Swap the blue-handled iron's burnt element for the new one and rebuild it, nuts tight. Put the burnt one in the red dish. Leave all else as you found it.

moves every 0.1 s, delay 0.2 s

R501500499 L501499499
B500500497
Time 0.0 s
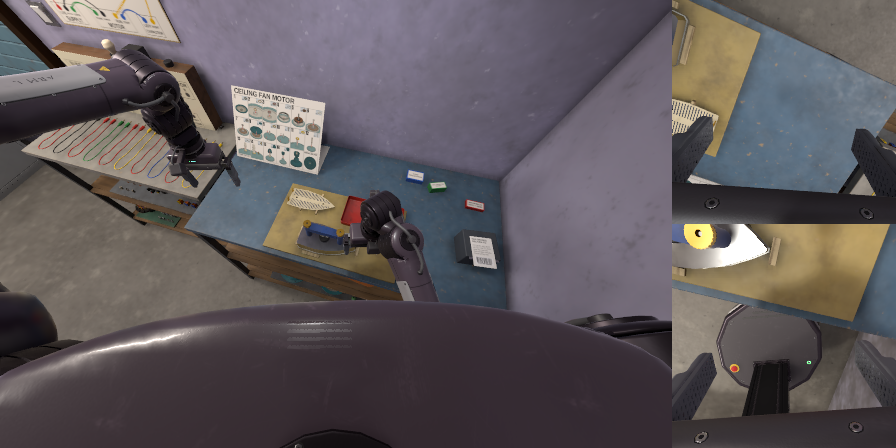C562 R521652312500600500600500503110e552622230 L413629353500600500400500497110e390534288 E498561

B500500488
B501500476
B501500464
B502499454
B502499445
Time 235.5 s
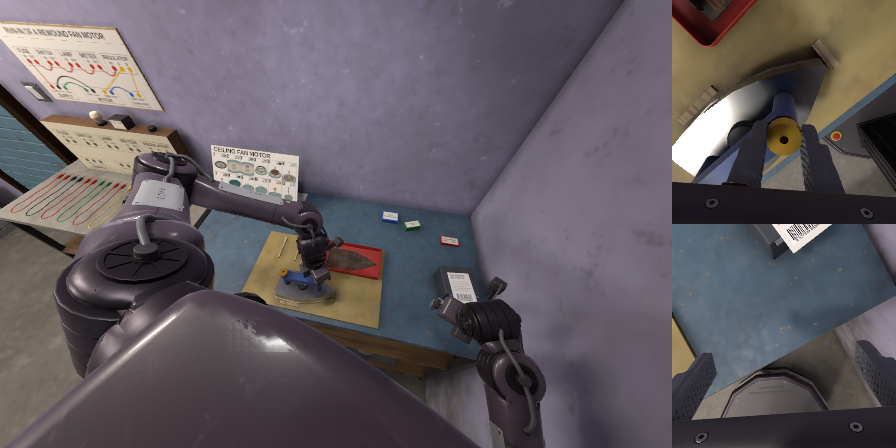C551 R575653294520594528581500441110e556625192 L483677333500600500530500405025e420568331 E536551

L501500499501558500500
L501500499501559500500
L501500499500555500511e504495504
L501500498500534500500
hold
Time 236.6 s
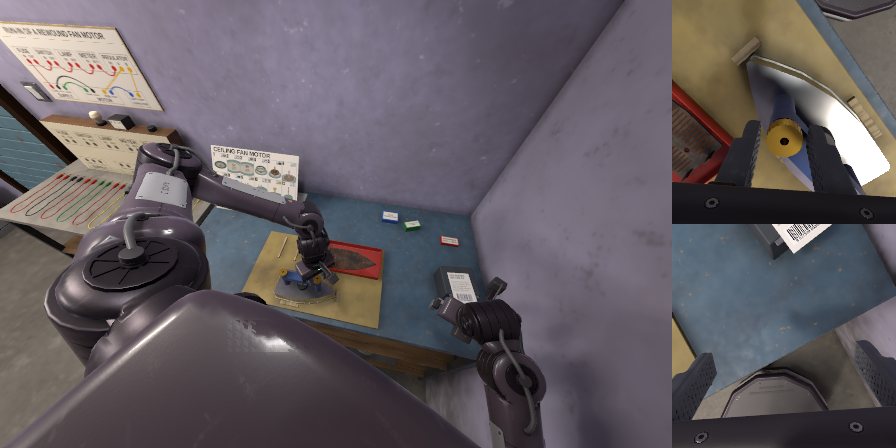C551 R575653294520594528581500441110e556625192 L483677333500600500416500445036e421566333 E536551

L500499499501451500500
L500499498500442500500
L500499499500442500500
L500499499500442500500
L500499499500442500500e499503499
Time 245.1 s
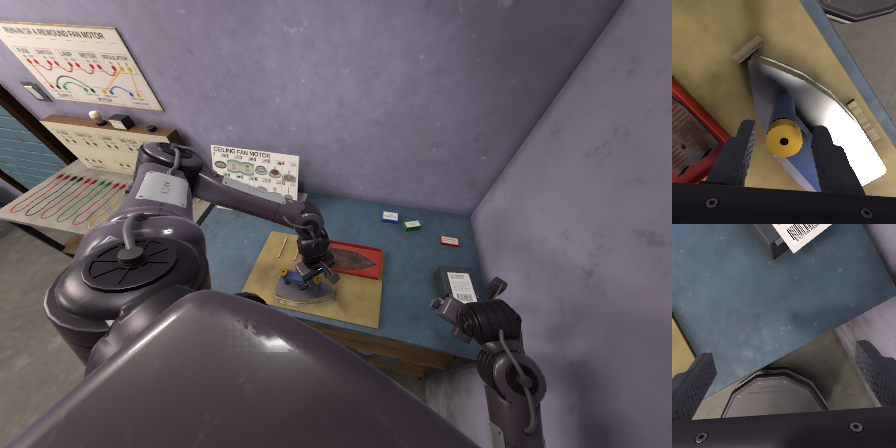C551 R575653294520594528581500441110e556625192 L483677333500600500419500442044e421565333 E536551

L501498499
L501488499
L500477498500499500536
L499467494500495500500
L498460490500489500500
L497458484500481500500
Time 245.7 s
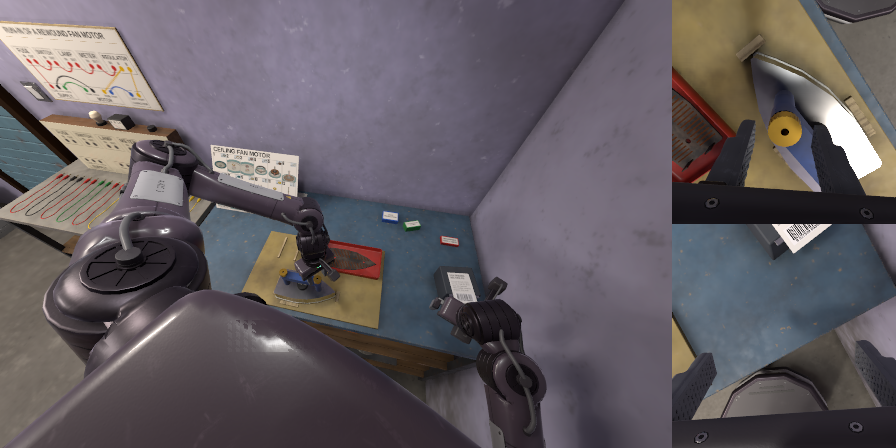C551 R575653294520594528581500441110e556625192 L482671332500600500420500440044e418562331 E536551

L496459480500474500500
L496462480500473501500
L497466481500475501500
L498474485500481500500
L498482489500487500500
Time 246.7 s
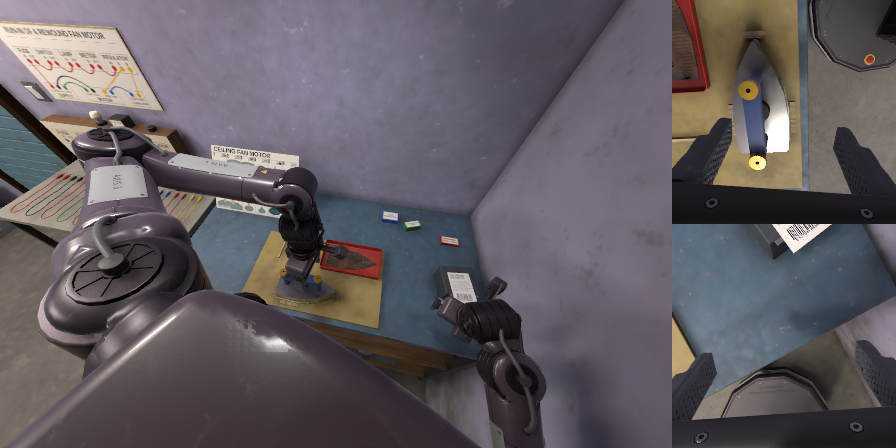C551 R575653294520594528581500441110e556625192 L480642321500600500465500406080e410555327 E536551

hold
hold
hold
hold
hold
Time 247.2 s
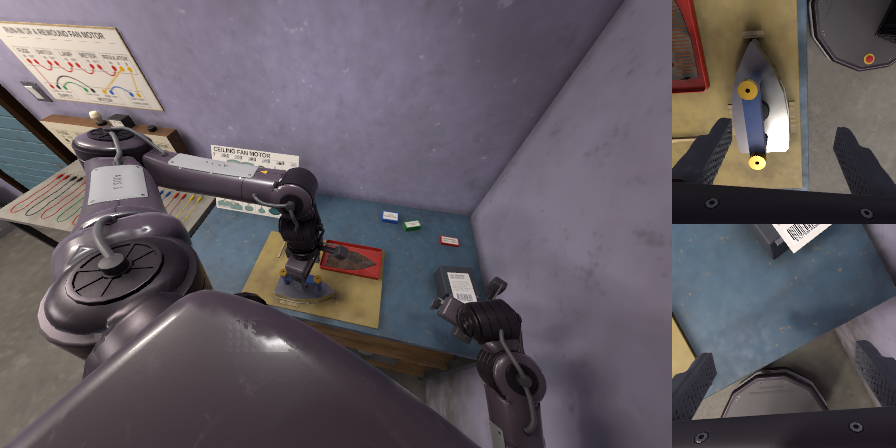C551 R575653294520594528581500441110e556625192 L480642320500600500465500406080e410555327 E536551

hold
hold
hold
hold
hold
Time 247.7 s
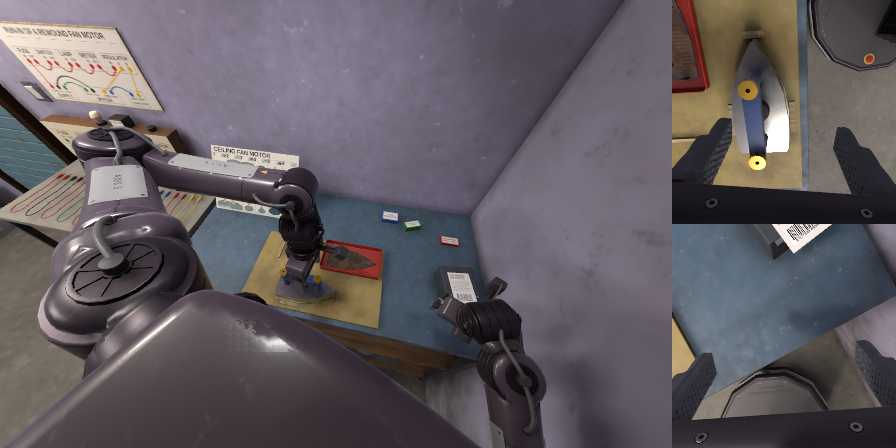C551 R575653294520594528581500441110e556625192 L480642320500600500465500406080e410555327 E536551

done
